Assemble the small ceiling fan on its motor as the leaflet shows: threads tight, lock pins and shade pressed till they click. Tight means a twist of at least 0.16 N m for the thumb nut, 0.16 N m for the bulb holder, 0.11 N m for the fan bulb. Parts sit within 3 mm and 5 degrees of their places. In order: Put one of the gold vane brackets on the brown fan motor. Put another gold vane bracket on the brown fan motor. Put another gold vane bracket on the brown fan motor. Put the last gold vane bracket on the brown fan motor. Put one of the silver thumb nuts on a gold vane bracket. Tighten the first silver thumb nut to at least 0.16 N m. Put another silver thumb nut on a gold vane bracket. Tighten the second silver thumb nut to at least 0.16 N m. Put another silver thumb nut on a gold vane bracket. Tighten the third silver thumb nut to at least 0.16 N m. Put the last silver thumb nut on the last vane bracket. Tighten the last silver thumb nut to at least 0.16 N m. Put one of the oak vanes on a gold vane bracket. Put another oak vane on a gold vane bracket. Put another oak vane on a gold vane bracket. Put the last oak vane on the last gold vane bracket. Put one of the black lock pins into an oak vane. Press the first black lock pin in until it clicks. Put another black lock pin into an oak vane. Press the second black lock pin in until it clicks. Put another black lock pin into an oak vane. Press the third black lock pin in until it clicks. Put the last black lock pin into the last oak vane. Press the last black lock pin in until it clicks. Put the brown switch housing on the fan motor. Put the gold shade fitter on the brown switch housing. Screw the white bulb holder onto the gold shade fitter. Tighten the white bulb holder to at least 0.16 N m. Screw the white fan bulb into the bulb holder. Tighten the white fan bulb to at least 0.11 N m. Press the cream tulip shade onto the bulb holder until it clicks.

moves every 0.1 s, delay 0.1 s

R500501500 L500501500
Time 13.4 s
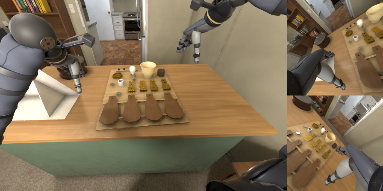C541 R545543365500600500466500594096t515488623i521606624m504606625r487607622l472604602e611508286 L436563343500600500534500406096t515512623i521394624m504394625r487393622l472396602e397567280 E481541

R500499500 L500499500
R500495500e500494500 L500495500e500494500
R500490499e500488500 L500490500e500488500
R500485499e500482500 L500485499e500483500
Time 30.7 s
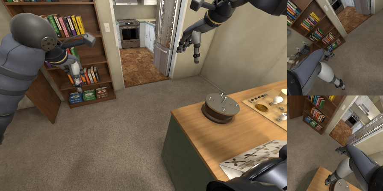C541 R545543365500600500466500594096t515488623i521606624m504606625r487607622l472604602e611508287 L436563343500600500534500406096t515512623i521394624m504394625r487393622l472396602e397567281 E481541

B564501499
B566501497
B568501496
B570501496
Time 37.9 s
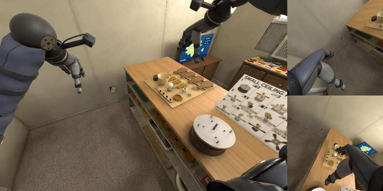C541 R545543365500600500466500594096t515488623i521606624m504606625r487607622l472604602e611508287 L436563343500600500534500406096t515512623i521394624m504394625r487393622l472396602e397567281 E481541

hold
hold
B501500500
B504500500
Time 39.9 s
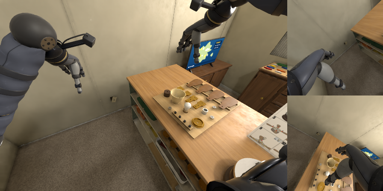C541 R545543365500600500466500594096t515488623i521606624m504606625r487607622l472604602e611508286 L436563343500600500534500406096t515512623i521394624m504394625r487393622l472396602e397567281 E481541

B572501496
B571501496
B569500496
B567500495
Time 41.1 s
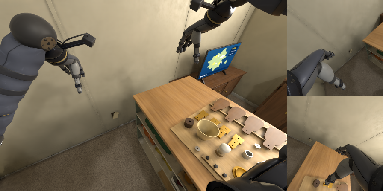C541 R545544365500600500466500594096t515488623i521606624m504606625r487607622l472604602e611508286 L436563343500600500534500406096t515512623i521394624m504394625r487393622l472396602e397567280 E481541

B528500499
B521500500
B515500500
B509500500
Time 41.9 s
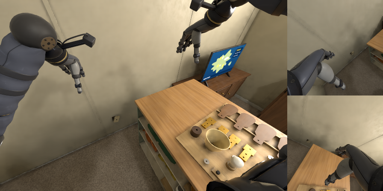C541 R545544365500600500466500594096t515488623i521606624m504606625r487607622l472604602e610508286 L436563343500600500534500406096t515512623i521394624m504394625r487393622l472396602e397567280 E481541

R496501501 B500501520
R498501501
R503501500
hold
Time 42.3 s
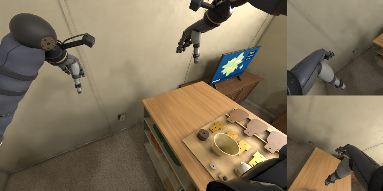C541 R545543365500600500466500594096t515488623i521606624m504606625r487607622l472604602e612508286 L437563343500600500534500406096t515512623i521394624m504394625r487393622l472396602e398567280 E481541

hold
hold
hold
hold
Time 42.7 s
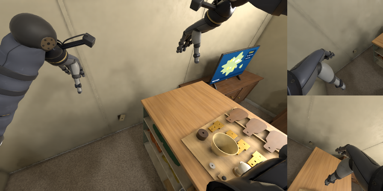C541 R545543365500600500466500594096t515488623i521606624m504606625r487607622l472604602e610508287 L436563343500600500534500406096t515512623i521394624m504394625r487393622l472396602e396567281 E481541

hold
hold
B500500500 E496502
E477510
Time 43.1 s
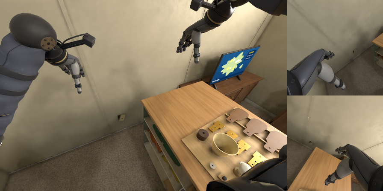C541 R545543365500600500466500594096t515488623i521606624m504606625r487607622l472604602e611508286 L436563343500600500534500406096t515512623i521394624m504394625r487393622l472396602e397567280 E481541

E450523
E428533
E425534
E445525
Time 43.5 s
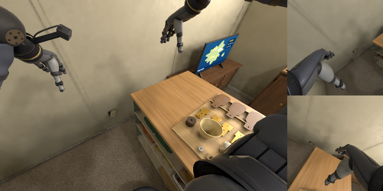C545 R522542371500600500451500587096t515488623i521606624m504606625r487607622l472604602e600507305 L419562332500600500549500413096t515512623i521394624m504394625r487393622l472396602e390565263 E471545

hold
hold
hold
hold
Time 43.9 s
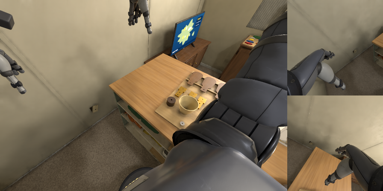C550 R495540374500600500436500576096t515488623i521606624m504606625r487607622l472604602e584505323 L401560316500600500564500423096t515512623i521394624m504394625r487393622l472396602e386563243 E460550

hold
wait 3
Ri501500500m501500500r500484501l500495502
Ri502500500r500456492l502471507
Ri502500500m502500500r502438465l506442491
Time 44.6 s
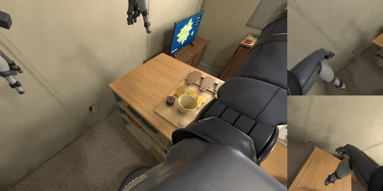C550 R495540374500600500435500576096t515488623i521606624m504606625r487603622l472603603e584505323 L401560315500600500565500424096t515512623i521394624m504394625r487393622l472396602e386563243 E460550

Rr503453448l507442463
Rr502479458l505468455
Rl501493470
Rl500501487
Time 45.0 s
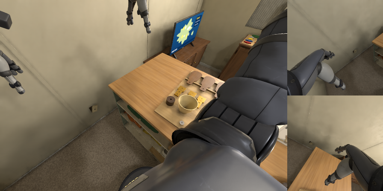C550 R495540374500600500435500576096t515488623i523606624m506606625r490540574l479538573e584505323 L401560315500600500565500424096t515512623i521394624m504394625r487393622l472396602e386563243 E460550

Rr500500498
R500500500r500500498l500501497 L500503500
Rl500500499e499503499 L500506500e500505500
Rr500500498e498506498 L500510500e500509500
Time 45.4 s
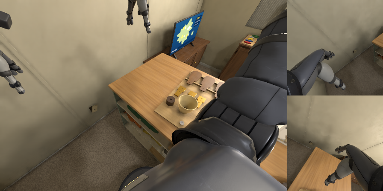C550 R495540374500600500435500576096t515488623i523606624m506606625r490539568l479539560e584505323 L401560315500600500565500424096t515512623i521394624m504394625r487393622l472396602e386564243 E460550

Rr500501499e497509497 L500514500e500513501
Rr500501499e496510497 L500517500e500515501
Re495511497 L500519499e500517500
Re495512497 L500519499e500518500
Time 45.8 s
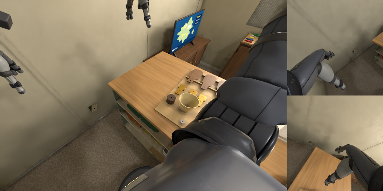C550 R495534374500600500435500576096t515488623i523606624m506606625r490540567l478539560e583503322 L401560315500600500565500424096t515512623i521394624m504394625r487393622l472396602e386563243 E460550

Re495512497 L500519500e500518501
Re495511497 L500518500e500517501
R500501500e495509497 L500516500e500515500
Re496507498 L500513500e500512500
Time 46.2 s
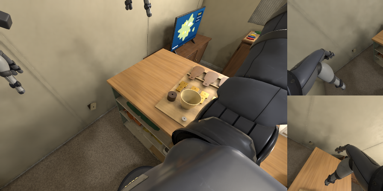C550 R495526374500600500435500576096t515488623i523606624m506606625r490540567l478539560e580500321 L401560315500600500565500424096t515512623i521394624m504394625r487393622l472396602e386563243 E460550

R500502499 L500509500e500507500
Le500503500
hold
hold
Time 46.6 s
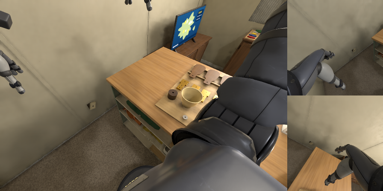C550 R495523373500600500435500576096t515488623i523606624m506606625r490540567l478539560e579499321 L401560315500600500565500424096t515512623i521394624m504394625r487393622l472396602e386563243 E460550

R508505507500508500500t500506501i500490501m500493500 L498503489e493500489
R516511514500516500500t500512501i500485501m500488500 L495505478e488500480
R526522519500525500500t500512501i501487500m500488500 L493506470e483499470
R534532521500531500500t500513500i501489500m500488500 L492506466e481493463
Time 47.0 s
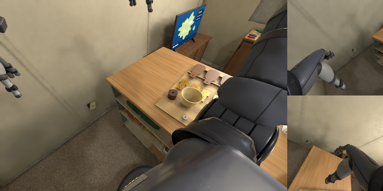C550 R498525376500600500445500583089t515494624i523596626m506600625r490540567l478539560e580499320 L400561311500600500565500424096t515512623i521394624m504394625r487393622l472396602e383564238 E460550

R539538521500534500500t500512500i500488500m500488500 L492506462e480487455
R542540518501535499500t500513500i500487500m500488500 L492506459e481484448
R544541511501534499500t500512500i500490500m500488500 L490507456e484480441
R545541504500534499500t500510500i500495500m500493500 L489508454e489482438
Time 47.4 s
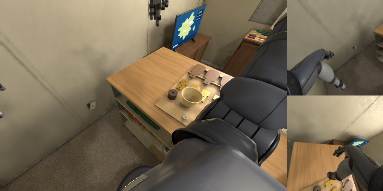C550 R514540386499600500490500600058t515510624i524580625m506584625r490540567l478539560e585500317 L396563295499600500565500424096t515512623i521394624m504394625r487393622l472396602e375559219 E460550

R547540498500533499500t500503500i500497500m500495500 L490508453e495490440
R547539495500532499500t500502500m500497500 L490508453
R547539492500531500500t500502500i500497500r500500499l501500499 L490508453
R547539490500531499500t501510498i499494499m500494498r500500497l501501498e509502493 L490507455
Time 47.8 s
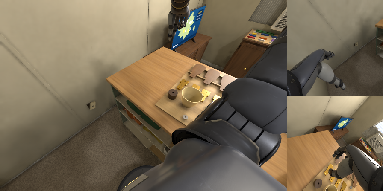C550 R534556386499600500539500592043t515518624i524574625m506576625r490540567l478539560e590502315 L392566275500600500565500424096t515512623i521394624m504394625r487393622l472396602e372554193 E460550

R547538486500530499500t500503500i500499500m500498500r500500499l501500500e508501493 L490507456
R547537483500530499500t500498500i500503500m500501500r500500501l500500501e508502493 L490507458
R546537481500530499500 L491507461
R546537479500529499500i500502500m500501500 L492506465
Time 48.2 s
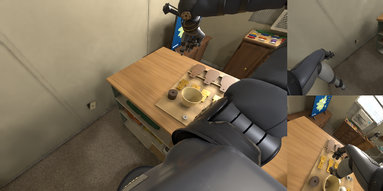C550 R554573381499600500575500566036t515522624i524572625m506573625r490540566l479539559e595505312 L388569255500600500565500424096t515512623i521394624m504394625r487393622l472396602e378554167 E460550

R544537477499528499500 L493506470
R542537474499529499500 L495505475
R540537471500529500500 L497503486
R539537470500528500500
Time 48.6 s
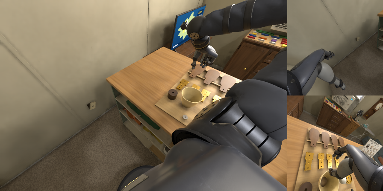C550 R573588371500600500596500528040t515519624i524574625m506574625r490540566l479539560e598507309 L385571242500600500565500424096t515512623i521394624m504394625r487393622l472396602e390549147 E460550

R537537469499528499500e502501499 L499502500
R535538469499529499500
R537540476499530500500
R540542485500531500500
